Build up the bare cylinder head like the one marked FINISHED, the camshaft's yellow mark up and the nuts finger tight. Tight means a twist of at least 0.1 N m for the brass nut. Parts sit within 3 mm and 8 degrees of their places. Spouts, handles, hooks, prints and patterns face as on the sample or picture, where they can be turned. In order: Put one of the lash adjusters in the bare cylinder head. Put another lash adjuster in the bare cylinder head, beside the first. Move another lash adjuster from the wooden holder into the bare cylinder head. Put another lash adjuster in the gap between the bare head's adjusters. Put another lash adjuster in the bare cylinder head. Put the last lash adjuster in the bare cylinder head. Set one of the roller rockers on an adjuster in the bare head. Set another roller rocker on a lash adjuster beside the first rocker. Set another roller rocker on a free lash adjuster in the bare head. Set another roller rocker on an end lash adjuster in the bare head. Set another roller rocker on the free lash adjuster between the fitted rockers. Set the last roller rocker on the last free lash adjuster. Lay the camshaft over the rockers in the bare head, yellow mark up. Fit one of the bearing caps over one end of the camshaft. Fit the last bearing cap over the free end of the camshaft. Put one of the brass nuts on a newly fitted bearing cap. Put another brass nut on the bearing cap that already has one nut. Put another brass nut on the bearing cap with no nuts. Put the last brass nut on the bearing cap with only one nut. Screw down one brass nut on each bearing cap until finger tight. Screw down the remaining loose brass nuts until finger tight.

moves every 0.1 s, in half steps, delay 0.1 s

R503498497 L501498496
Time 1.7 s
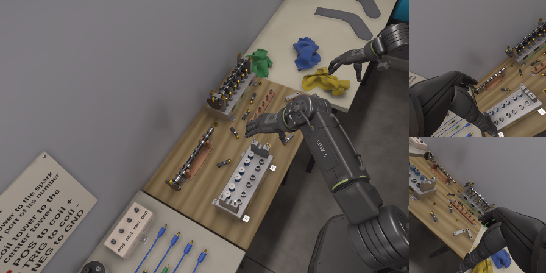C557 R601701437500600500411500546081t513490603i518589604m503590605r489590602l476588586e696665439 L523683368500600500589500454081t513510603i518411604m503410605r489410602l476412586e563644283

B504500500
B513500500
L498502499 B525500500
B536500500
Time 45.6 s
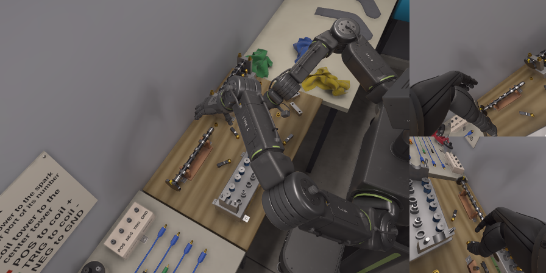C557 R522730414502600498400502502014t512520604i513558605m505536562r492534556l482533550e600679463 L486683386500600500589500454081t513510603i518411604m503410605r489410602l476412586e526644301

R536518624502500501500
R535532621
R535544619
R533556615503500500500
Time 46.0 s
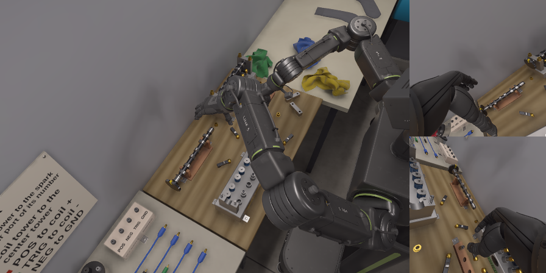C557 R528734436501600498400501502014t512520604i513558605m505536562r492534556l482533550e617684469 L486683386500600500589500454081t513510603i518411604m503410605r489410602l476412586e526644301

R533564609
R531572605504500501500
R530572599e539526503
R528568590
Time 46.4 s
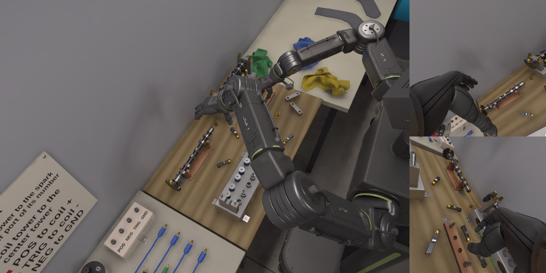C557 R533745455501600499400501502014t512520604i513558605m505536562r492534556l482533550e628691471 L486683387500600500589500454081t513510603i518411604m503410605r489410602l476412586e526644301

R524558576502502501500
R519544556
R513528538
R508514519502500501500
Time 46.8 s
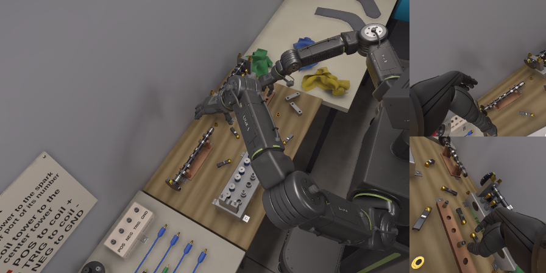C557 R537755468500600499400500502014t512520604i513558605m505536562r492534556l482533550e633694472 L486683387500600500589500454081t513510603i518411604m503410605r489410602l476412586e526644301

hold
hold
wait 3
R498498496
R498498493
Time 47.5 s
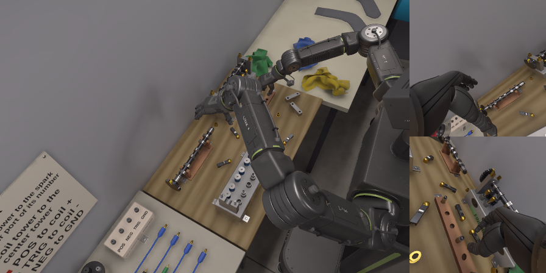C557 R538756470500600500400500502014t512520604i513558605m505536562r492534556l482533550e634695472 L486683387500600500589500454081t513510603i518411604m503410605r489410602l476412586e526644302

hold
hold
hold
hold
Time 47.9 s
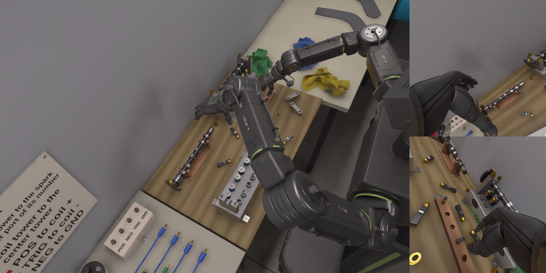C557 R537756469500600500400500502014t512520604i513558605m505536562r492534556l482533550e633695472 L486683387500600500589500454081t513510603i518411604m503410605r489410602l476412586e526644302

R502510494
R500522490
R500534487
R502536488
R503534490
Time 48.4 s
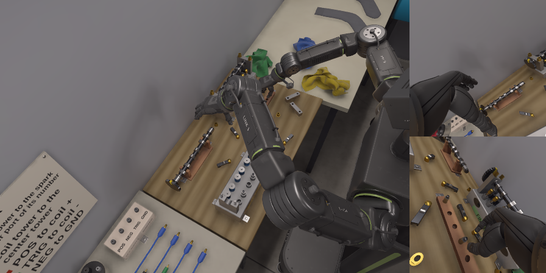C557 R537759468500600500400500502014t512520604i513558605m505536562r492534556l482533550e633696472 L486683387500600500589500454081t513510603i518411604m503410605r489410602l476412586e526644302

R502528491
R502524494
R501522496
hold
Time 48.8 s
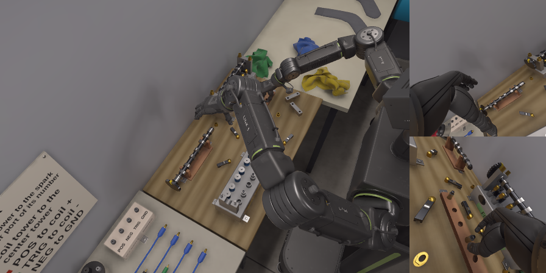C557 R537765467500600500400500502014t512520604i513558605m505536562r492534556l482533550e632698472 L486683387500600500589500454081t513510603i518411604m503410605r489410602l476412586e526644302

R500506497
hold
hold
hold
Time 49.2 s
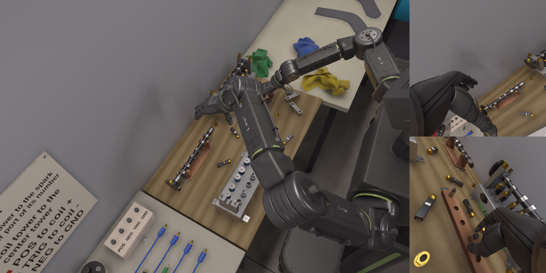C557 R537767467500600500400500502014t512520604i513558605m505536562r492534556l482533550e631698472 L486683387500600500589500454081t513510603i518411604m503410605r489410602l476412586e526644302

Rt500505500i500494500
hold
Rt500505500i500494500
Rt500504500i501494500
Rt500504500i501494500
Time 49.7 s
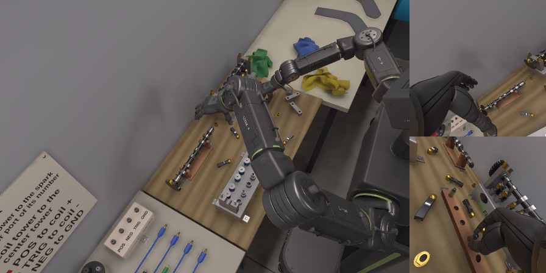C557 R537767467500600500400500502007t512525604i513553606m505536562r492534556l482533550e631698472 L486683387500600500589500454081t513510603i518411604m503410605r489410602l476412586e526644302

Rt500504500i501494500
Rt500505500i500495500
Rt501505499i501494498
Rt501509497i502490496m501500498r500500498l500500498
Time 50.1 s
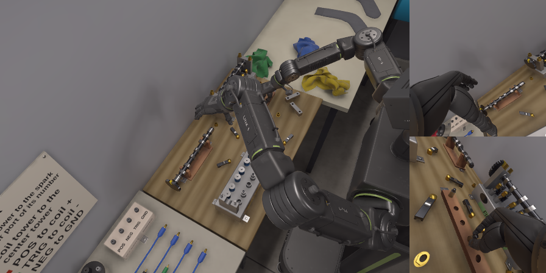C557 R537767467500600500400500502003t512528605i513549607m505536562r492534556l482533550e631698472 L486683387500600500589500454081t513510603i518411604m503410605r489410602l476412586e526644302

Rt502514494i503486493m501500497
R501492498i502487494r500500497l501500498
R503480497t502515495i502485495m500500497l501501498
R501466496m500500497r500500498
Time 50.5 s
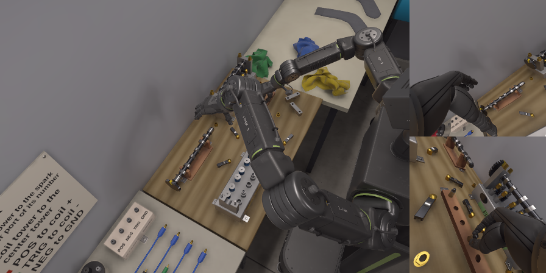C557 R537767467500600500400500502001t512529604i514548605m506536559r492534553l482533548e631698472 L486683387500600500589500454081t513510603i518411604m503410605r489410602l476412586e526644302

R501452493t502514496r500500498l500500498
R495440478
R489428453i500485493m500500497r500500498l500500498e493474499
R484416431e483468499
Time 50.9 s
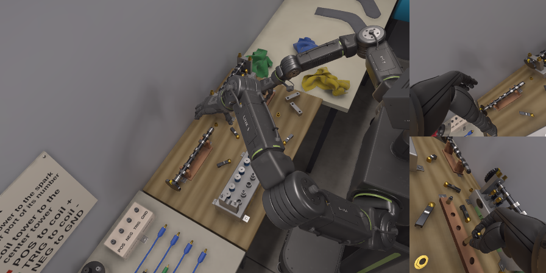C557 R537759465500600500400500502000t512529604i516547606m506536557r492534551l482533546e633697472 L486683387500600500589500454081t513510603i518411604m503410605r489410602l476412586e526644302

R480408414t504514495r500500498l500501498e476462498
R480404407
R479402406i502486495m500501499r500501498
R478404403
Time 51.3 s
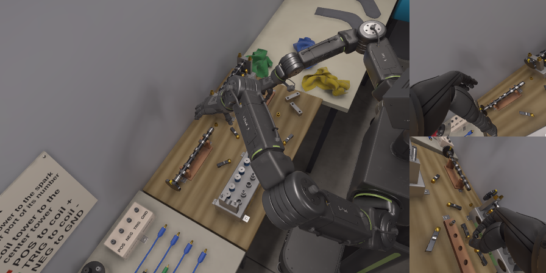C557 R533743451500600500400500502001t513528605i513547605m506536554r492534549l482534544e629691471 L486683386500600500589500454081t513510603i518411604m503410605r489410602l476412586e526644302

R477408399
R476418393
R474432386e425448478
R472448379t501514495i503485494m500501499r499501499l500501499
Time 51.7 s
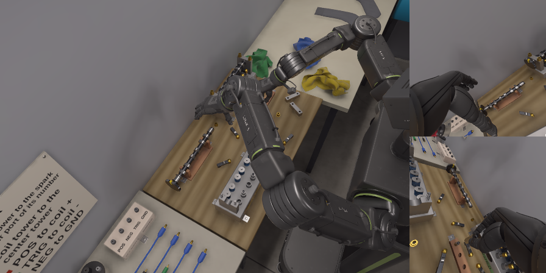C557 R529728434500600500400500502001t514529604i513548606m506537554r492535548l482534543e621684470 L486683387500600500589500454081t513510603i518411604m503410605r489410602l476412586e526644302

R471462374
R469480370
R471496368e396468447
R471510368e394476440
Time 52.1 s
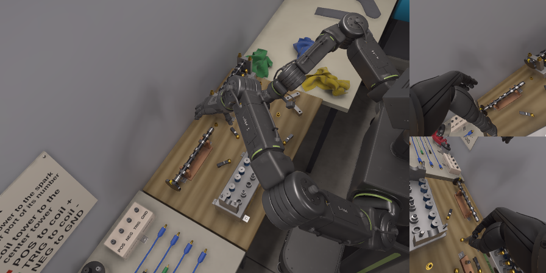C557 R524722413500600500400500503002t514529604i515548606m506538553r491535547l482535543e605676464 L486683386500600500589500454081t513510603i518411604m503410605r489410602l476412586e526644302

R469522370e395482433
R471534374
R471544376
R473554381
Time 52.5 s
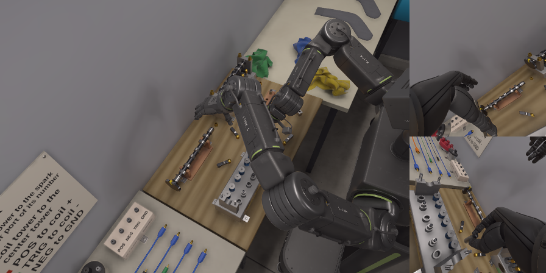C557 R518726391500600501400500502002t513529604i515548606m506538553r491535547l482535543e587672453 L486683386500600500589500454081t513510603i518411604m503410605r489410602l476412586e526644301

R475562385e410526417
R477568391e419532416
R478568403e429536416
R484566425
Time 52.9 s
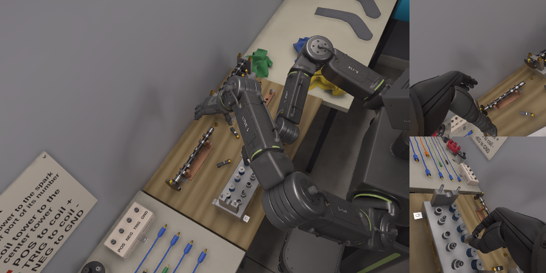C557 R513737371501600500400501502002t513529604i515548606m506538553r491535547l482535543e571675439 L486683386500600500589500454081t513510603i518411604m503410605r489410602l476412586e526644301

R491558457
R498544483
hold
R502510501
